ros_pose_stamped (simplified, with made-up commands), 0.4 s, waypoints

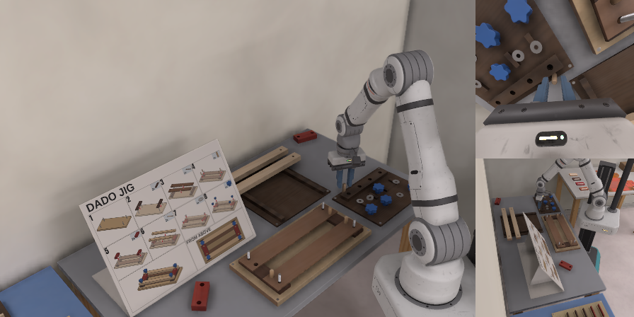R 118 -469 899, 0 0 -100, 100 4 0, 24. Base. Camera 665 849 1922, -12 -83 -55, -98 17 -4
pose: {position: {x: 0.1179, y: -0.4691, z: 0.8987}, orientation: {x: -0.693, y: -0.720, z: 0.001, w: 0.001}}
gripper: {position: 0.0239}
base: {forward: 0.0000, left: 0.0000, turn_left: 0.000}

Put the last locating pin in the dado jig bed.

pose: {position: {x: 0.1179, y: -0.4691, z: 0.8907}, orientation: {x: -0.692, y: -0.722, z: 0.000, w: 0.001}}
gripper: {position: 0.0000}
